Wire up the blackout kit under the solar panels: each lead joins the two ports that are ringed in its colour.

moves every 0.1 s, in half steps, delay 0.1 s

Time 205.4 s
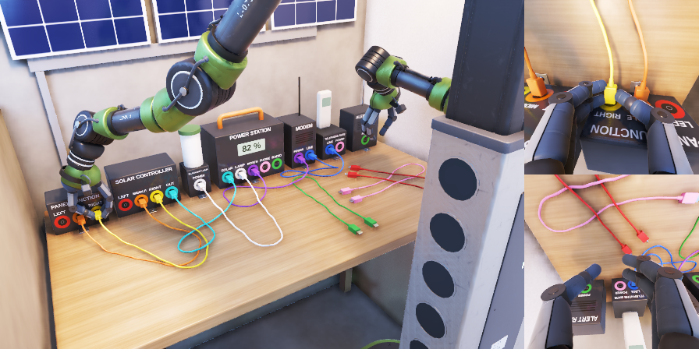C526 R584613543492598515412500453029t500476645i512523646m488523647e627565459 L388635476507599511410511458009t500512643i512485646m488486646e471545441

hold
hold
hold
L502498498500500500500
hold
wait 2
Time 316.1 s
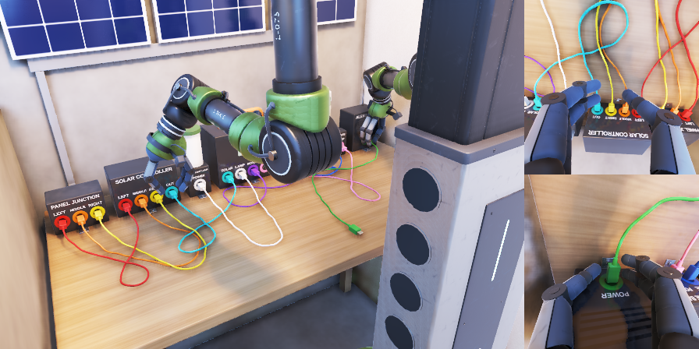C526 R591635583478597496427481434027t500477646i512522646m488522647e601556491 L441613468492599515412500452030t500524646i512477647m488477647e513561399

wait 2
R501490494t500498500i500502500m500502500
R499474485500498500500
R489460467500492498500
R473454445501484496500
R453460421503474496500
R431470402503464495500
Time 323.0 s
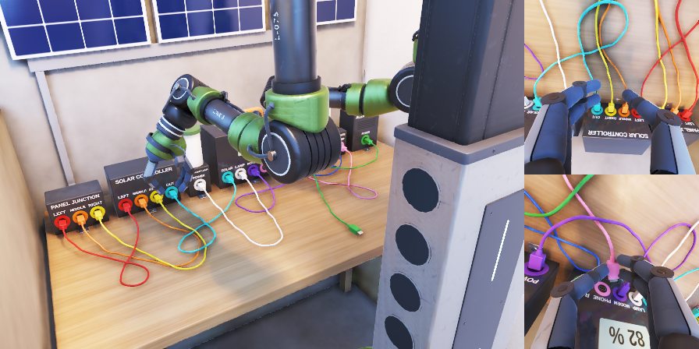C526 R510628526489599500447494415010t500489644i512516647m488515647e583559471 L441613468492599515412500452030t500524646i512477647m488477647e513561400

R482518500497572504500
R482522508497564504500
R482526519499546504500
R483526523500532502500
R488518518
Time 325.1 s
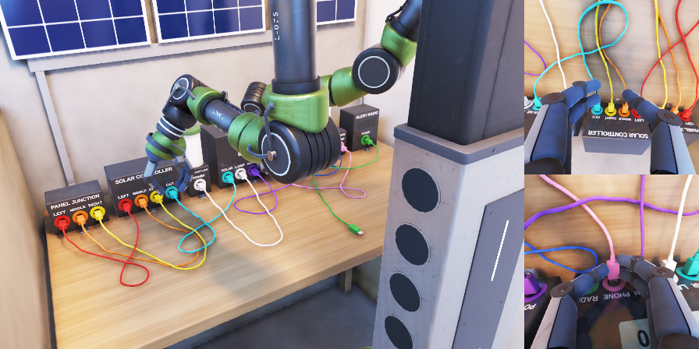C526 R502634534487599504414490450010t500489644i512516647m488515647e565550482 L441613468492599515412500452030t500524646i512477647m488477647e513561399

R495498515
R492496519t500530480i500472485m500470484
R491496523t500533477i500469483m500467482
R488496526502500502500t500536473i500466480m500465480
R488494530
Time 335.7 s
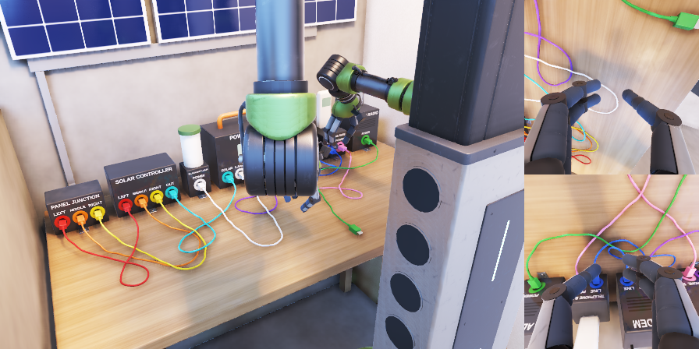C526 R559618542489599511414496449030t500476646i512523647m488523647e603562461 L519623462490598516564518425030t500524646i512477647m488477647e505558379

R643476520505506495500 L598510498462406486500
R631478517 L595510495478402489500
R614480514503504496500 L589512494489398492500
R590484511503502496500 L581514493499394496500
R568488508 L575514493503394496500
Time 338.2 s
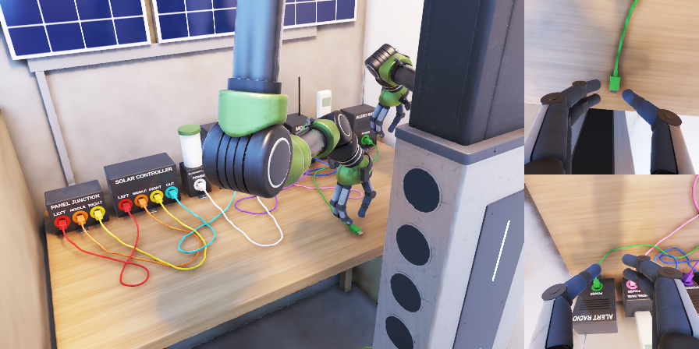C526 R592612548492599515412500452030t500476646i512523647m488523647e608561449 L551634460503600494588500548030t500524646i512477647m488477647e494557381

L502544500i500505500
L502532500t500495500i500505500m500505500
L500518498500500500500t500495500i500505500m500505500
Lt500495500i500505500m500505500
L500504498t500495500i500505500m500505500
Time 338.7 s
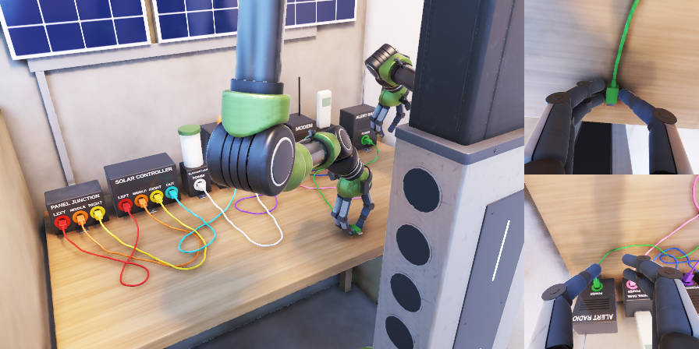C526 R592612548492599515412500452030t500476646i512523647m488523647e608561449 L551641461503600494587500548017t500518646i512482647m488483647e495558384

Lt500499500i500505500m500501500
L500502498i500505500
L500500498t500490496i500507498m500508497
L500494498t500474486i500519491m500521490
L502486498t500462474i500529484m500532483
L500470498t500461471i500533481m500535480
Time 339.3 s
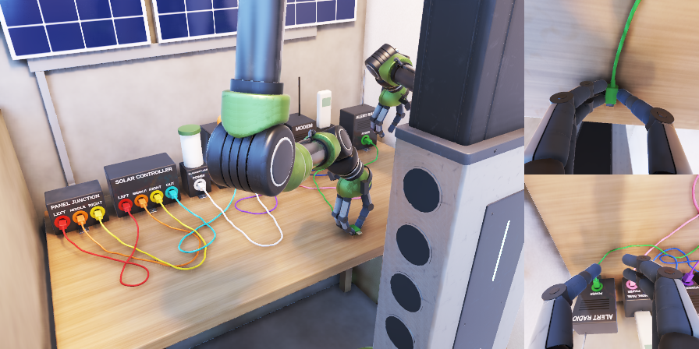C526 R592613548492599515412500452030t500476646i512523647m488523647e608561449 L551641461503600494587500549011t500514645i512486647m488485647e495558384

L500458498t500462473i500533481
L500452498t500464474
L500458498t500464475i500534480
L500470498
hold
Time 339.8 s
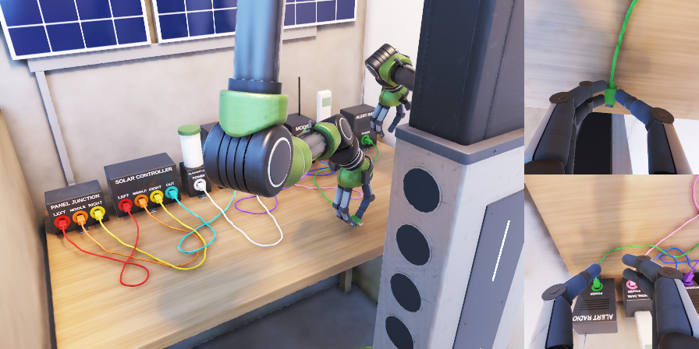C526 R592612548492599515412500452030t500476646i512523647m488523647e608561449 L552634461503600494587500549009t500512643i512485646m488485646e494557382

hold
hold
hold
L491494514
L483490533500504500500
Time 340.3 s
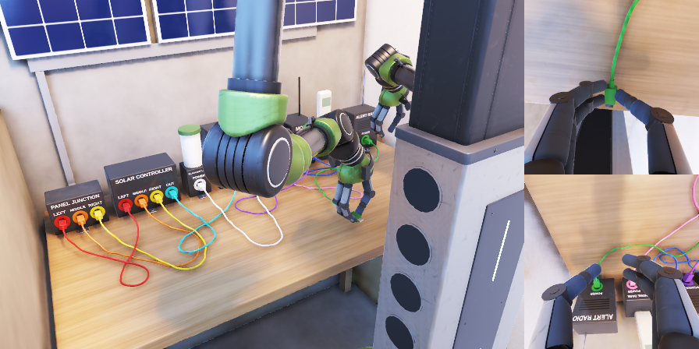C526 R592612548492599515412500452030t500476646i512523647m488523647e608561449 L551632461503600494587500548009t500512643i512485646m488485646e494557382

L469482561500516500500
L459480579500532502500
L451478596500552502500
L446480601500568502500
L448484600500580502500
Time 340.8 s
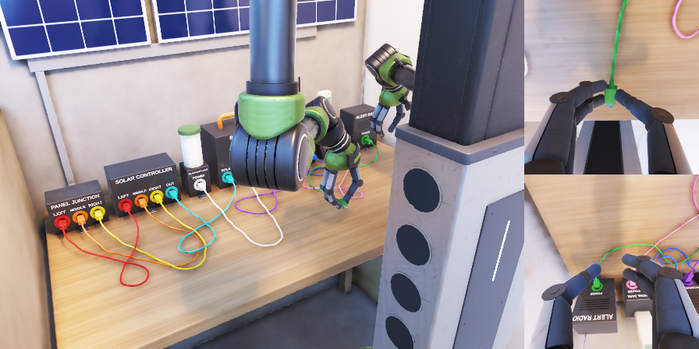C526 R592612548492599515412500452030t500476646i512523647m488523647e608561449 L544629474501600493595501531009t500512643i512485646m488485646e502560388

L450488592500586502500
L456490581500588502500t500464476i500534479m500535479
L460492573500588502500
L464494566500588502500
L466496562501586504500
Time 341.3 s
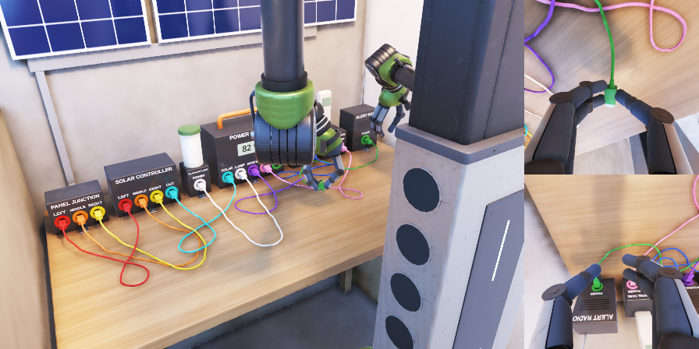C526 R592613548492599515412500452030t500476646i512523647m488523647e608561449 L535627492496600494596502473009t500512643i512485646m488485646e508562412

L469498561509584504500
L470500557519582506500
L470500553529580506500
L472502547535578509500
L472502543534578511500
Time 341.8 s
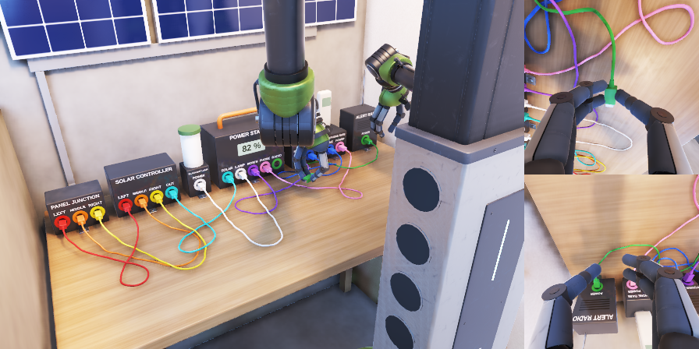C526 R592613548492599515412500452030t500476646i512523647m488523647e608561449 L528627504492599508566511426009t500512643i512485646m488485646e510559427

L475502540530580512500
L478502538523582515500t500465477i500535479m500536479
L478502538517584518500
L478504536508586518500
L478504536502586521500
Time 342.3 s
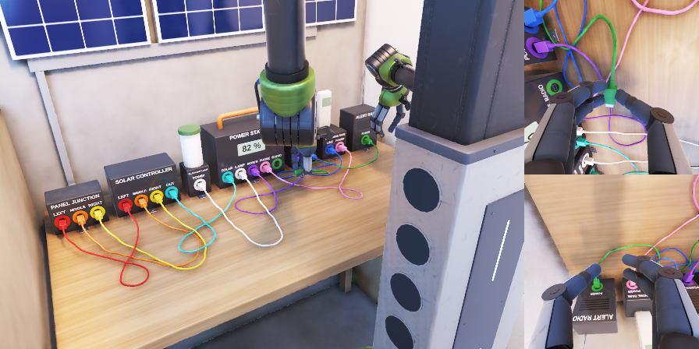C526 R592613548492599515412500452030t500476646i512523647m488523647e608561449 L523628513495595530516530406009t500512643i512486646m488485646e511559428

L480504537492584519500
L480504537486582519500
L480504539476580517500
L479506541468578518500
L476508544470578514500
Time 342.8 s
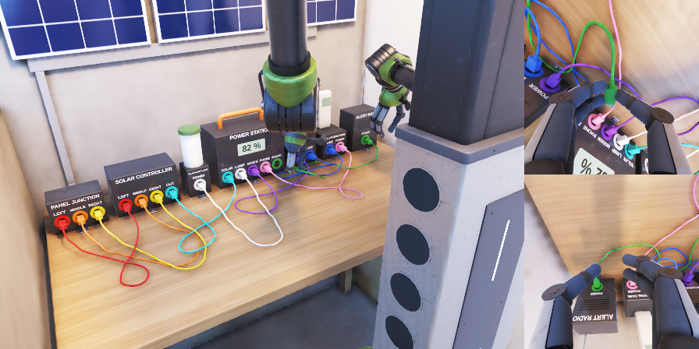C526 R592613548492599515412500452030t500476646i512523647m488523647e608561449 L519629521499597524458521412009t500512643i512486646m488485646e513557438

L476510546477578512500
L475514542487574505500
L475516540493568503500
L477518534498552502500
L481518531502536500500
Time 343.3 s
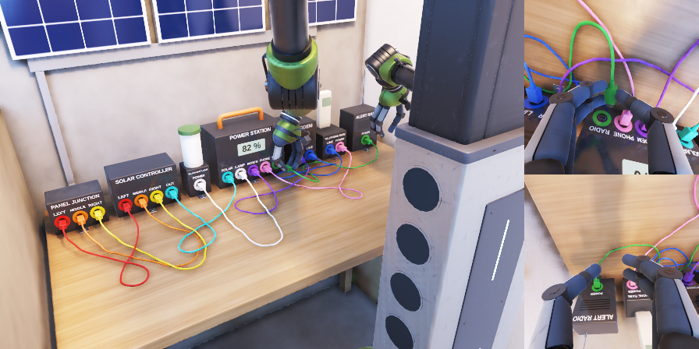C526 R592613548492599515412500452030t500476646i512523647m488523647e608561449 L514632530502599511419508442009t500512643i512486646m488485646e515550452

L488514520
Lt500465478i500535478
hold
hold
hold
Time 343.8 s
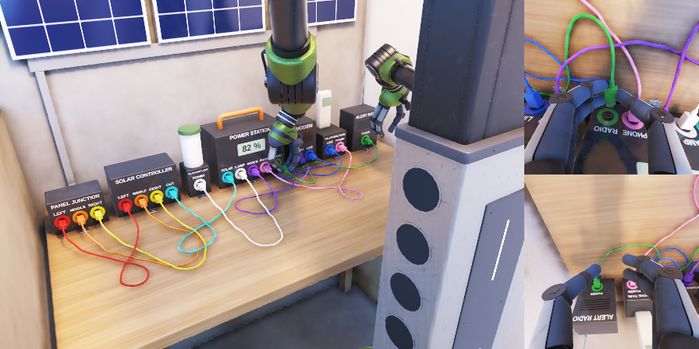C526 R592613548492599515412500452030t500476646i512523647m488523647e608561449 L513634534503599511413508452010t500513644i512486646m488486646e515548455

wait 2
L498498502500502500500
L495498505500502498500
L494498509
L494498511502502498500
L494498511502504498500
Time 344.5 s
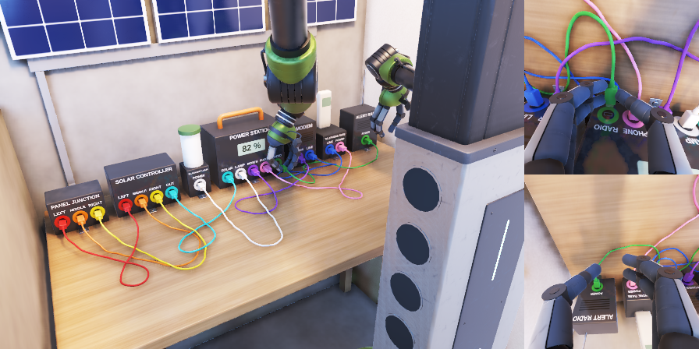C526 R592613548492599515412500452030t500476646i512523647m488523647e608561449 L512634535504599512412509453010t500513644i512486646m488486646e514548456

L492498511502504498500
L491498512503504496500
L492498511
L494498509
L494498507
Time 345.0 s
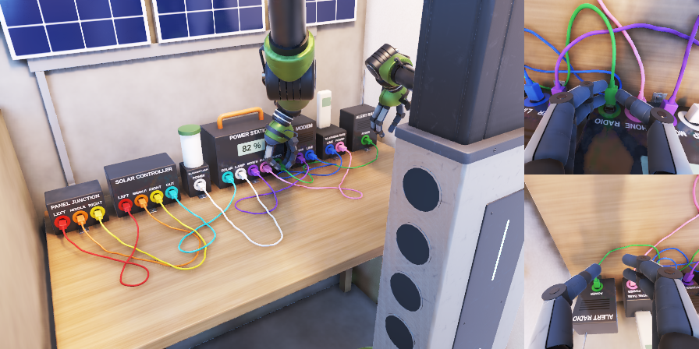C526 R592613548492599515412500452030t500476646i512523647m488523647e608561449 L511634538505599513411511455010t500513644i512486646m488486646e514547458

L497498505
L497498505
L497498505
L495498503t500465478i500535477m500536478
hold
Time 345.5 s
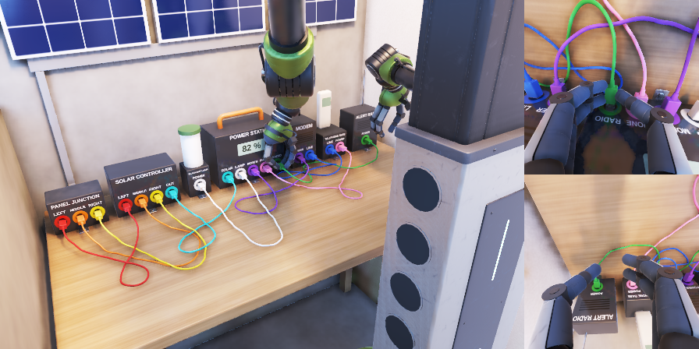C526 R592613548492599515412500452030t500476646i512523647m488523647e608561449 L510634539506599513411511455010t500513644i512486646m488486646e514545460

hold
hold
L496496501
hold
L496496501
hold
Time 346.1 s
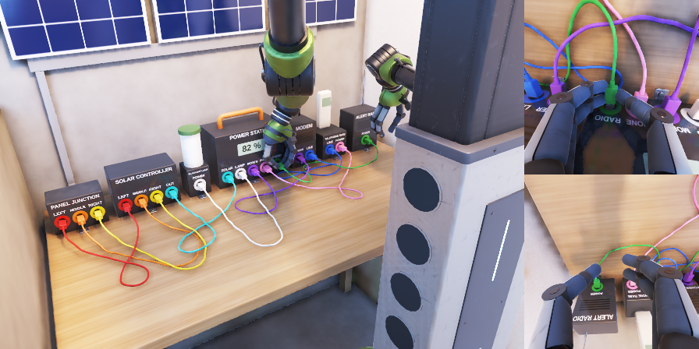C526 R592613548492599515412500452030t500476646i512523647m488523647e608561449 L510634539506599513411511455010t500513644i512486646m488486646e513545460

L496498501
hold
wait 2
L495496503
L493496505
L492496509
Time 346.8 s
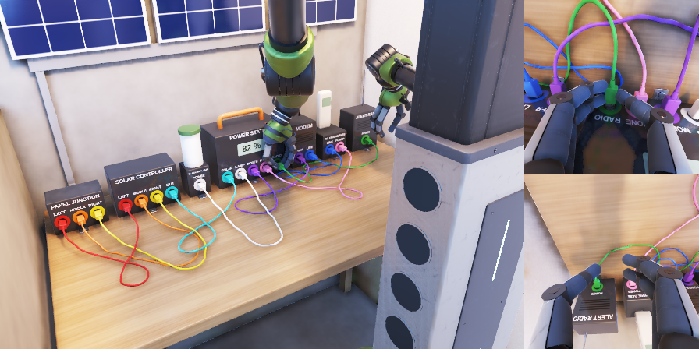C526 R592613548492599515412500452030t500476646i512523647m488523647e608561449 L510634539506599513411511455010t500513644i512486646m488486646e513545460

L489498512t500465479
L488496516
L488496520
L485496523
L484496525t500462472i500531482m500534481
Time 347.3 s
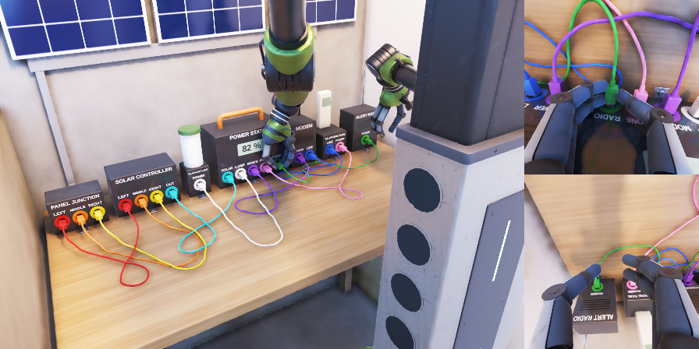C526 R592612547492599515412500452030t500476646i512523647m488523647e608561449 L509634540506599512411511455010t500513644i512487645m488486646e513544462

L482496529
L481496533
L481496531
L480496535
L497502504500500500500
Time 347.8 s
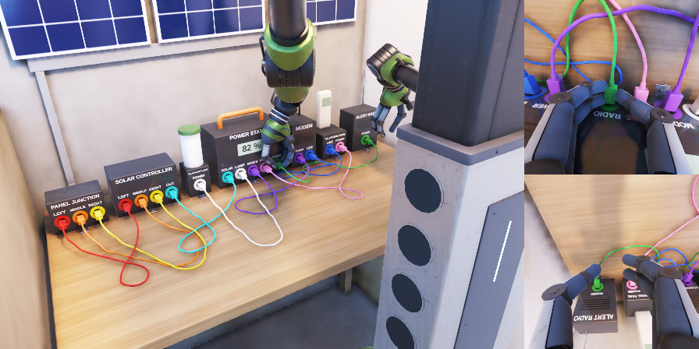C526 R593612547492599515412500452030t500476646i512523647m488523647e608561449 L509634541506599512411511456010t500512643i512485646m488485646e513542465

hold
hold
L495502503
hold
hold
